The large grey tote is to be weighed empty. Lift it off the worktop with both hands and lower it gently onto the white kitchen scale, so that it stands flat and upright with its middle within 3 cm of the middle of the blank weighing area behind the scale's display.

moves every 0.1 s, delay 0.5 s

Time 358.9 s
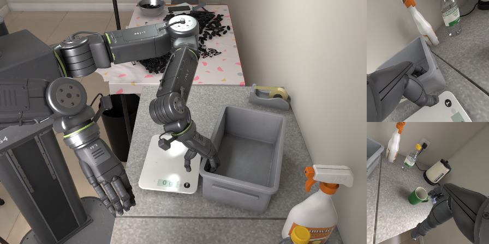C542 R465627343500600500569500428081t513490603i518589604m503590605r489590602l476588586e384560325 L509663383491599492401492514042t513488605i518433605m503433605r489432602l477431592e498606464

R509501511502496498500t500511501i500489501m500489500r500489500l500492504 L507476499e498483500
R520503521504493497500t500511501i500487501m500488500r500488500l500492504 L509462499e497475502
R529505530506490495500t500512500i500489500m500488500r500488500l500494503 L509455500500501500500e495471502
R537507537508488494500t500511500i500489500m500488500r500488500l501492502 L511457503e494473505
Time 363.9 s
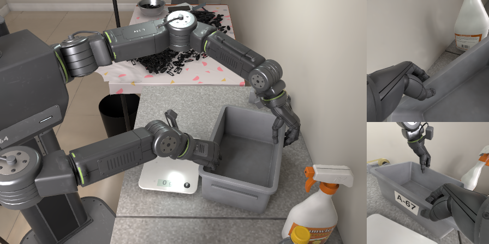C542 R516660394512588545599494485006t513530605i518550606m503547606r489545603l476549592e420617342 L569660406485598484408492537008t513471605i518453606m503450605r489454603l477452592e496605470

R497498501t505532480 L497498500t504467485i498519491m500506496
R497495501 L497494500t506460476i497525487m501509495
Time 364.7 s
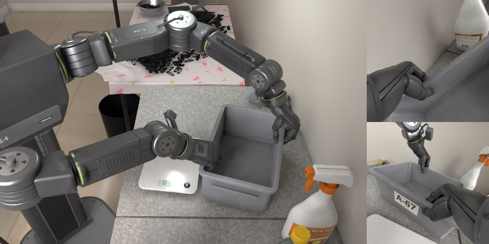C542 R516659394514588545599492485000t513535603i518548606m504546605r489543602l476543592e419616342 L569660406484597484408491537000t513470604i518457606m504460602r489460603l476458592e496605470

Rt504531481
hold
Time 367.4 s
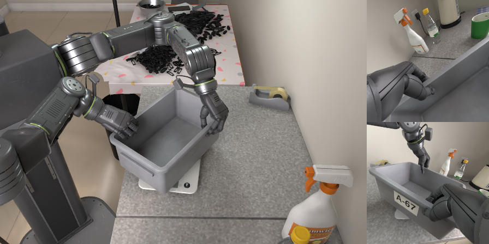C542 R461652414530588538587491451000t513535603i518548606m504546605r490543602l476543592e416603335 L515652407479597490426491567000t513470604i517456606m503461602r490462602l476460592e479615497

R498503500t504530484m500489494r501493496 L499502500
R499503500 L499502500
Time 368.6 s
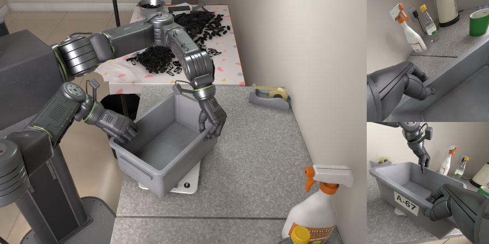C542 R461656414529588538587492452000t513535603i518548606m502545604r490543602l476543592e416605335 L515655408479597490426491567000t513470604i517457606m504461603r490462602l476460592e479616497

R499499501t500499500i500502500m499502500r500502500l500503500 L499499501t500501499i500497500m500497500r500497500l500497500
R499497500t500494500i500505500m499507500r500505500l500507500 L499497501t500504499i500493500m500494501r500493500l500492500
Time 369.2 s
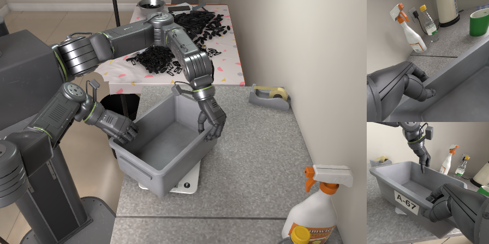C542 R460656414528588538588493452006t513532604i518551606m501548605r490546602l476546592e416606335 L515656407479597490426492567005t513474604i517454606m504458602r490459602l476457592e478616498

R496473497m502507500r501509499l501508500e495469500 L501473503m499489500r500490500l501490499
R493467493l501504499e489453497 L505467506l501495499
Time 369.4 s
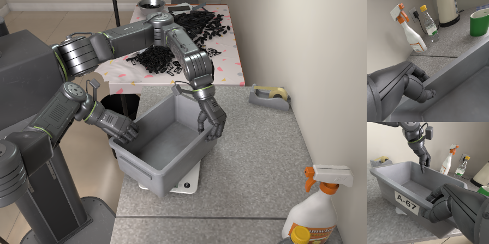C542 R461655414528588539588493452016t513526604i518555606m501554605r490551602l476552592e416605335 L515655407480597490426492567014t513477604i517449606m504452603r490453602l476451592e478616498

R489465490e483446494 L509464510m500498500r500498500
R484465484m500501500e476444492 L514465514
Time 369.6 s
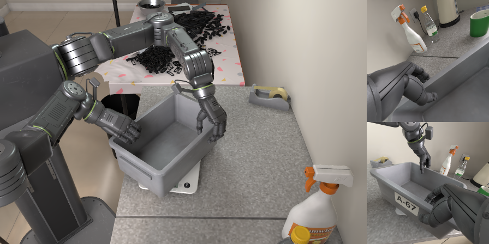C542 R461654414528588539588494452037t513514604i518565605m501563605r489563603l476564592e416604335 L515653407480597489426492567034t513486604i517438605m504440605r490438602l476438592e478616498

R481469481e471447490 L517468517
R482475481e473461488 L517475517
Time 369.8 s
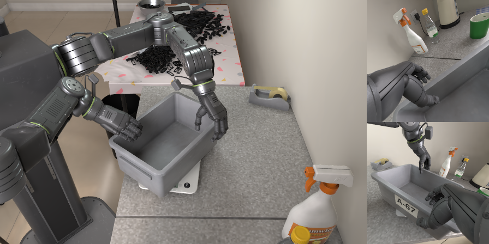C542 R460649414528588539587493452048t513509605i518570606m502569605r489569603l476572592e415600334 L515649408480597489426492567048t513491604i517430606m503431605r490431602l477429592e479615497

R485483484 L514483515
R490490490 L508490509
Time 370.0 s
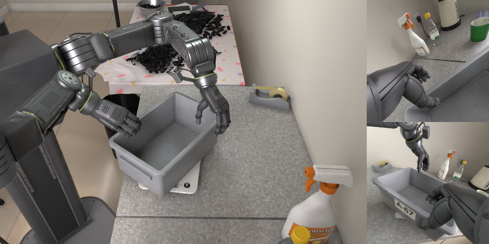C542 R459643412528588539587493452049t513508605i518570606m503570605r490571602l477572592e413591334 L517643409480597489426492567050t513492604i517429606m503429605r490429602l477428592e479615497

hold
L500498501
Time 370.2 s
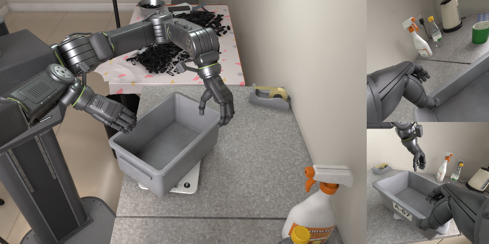C542 R456638409528588539587493452050t513508605i518570606m503571605r490571602l477573591e408581332 L520638412480597489426492567051t513492604i517429606m503429605r490429602l477427591e479614497

hold
hold
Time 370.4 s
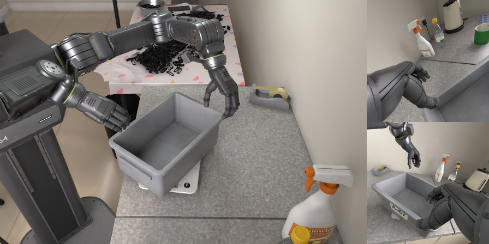C542 R453634406528588539587493452050t513508605i518570606m503571605r490572602l477573591e404576330 L523634415479597489426492567051t513492604i517429606m503429605r490429602l477427591e479614497

hold
hold
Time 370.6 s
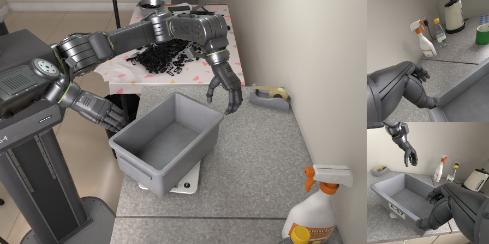C542 R452633404528588539587493452050t513508605i518570606m503571605r490572602l477573591e402575328 L524633416479597489426492567051t513492604i517429606m503429605r490429602l477427591e479614497

hold
hold
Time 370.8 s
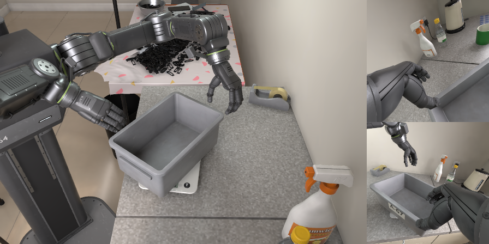C542 R452633404528588539588494452050t513508605i518570606m503571605r490572602l477573591e402575328 L524633416479597489426492567051t513492604i517429606m503429605r490429602l477427591e479614497

hold
hold
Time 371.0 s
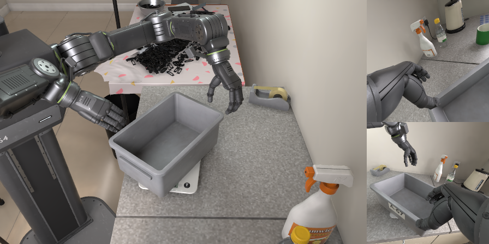C542 R452633405528588539588494452050t513508605i518570606m503571605r490572602l477573591e402575329 L524633416480597489426492567051t513492604i517429606m503429605r490429602l477427591e479614497

hold
hold
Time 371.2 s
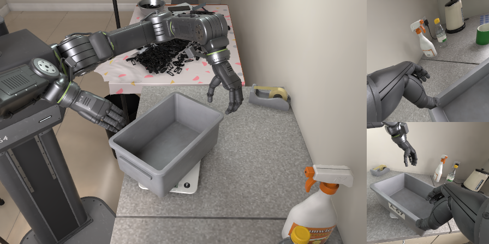C542 R452633404528588539588494452050t513508605i518570606m503571605r490572602l477573591e402575329 L524633416480597490426492567051t513492604i517429606m503429605r490429602l477427591e479614497

hold
hold
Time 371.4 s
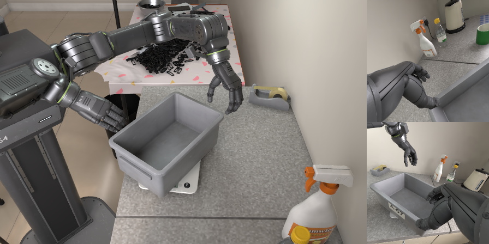C542 R452633405528588539588494452050t513508605i518570606m503571605r490572602l477573591e402575329 L524633416480597490426492567051t513492604i517429606m503429605r490429602l477427591e479614497

done
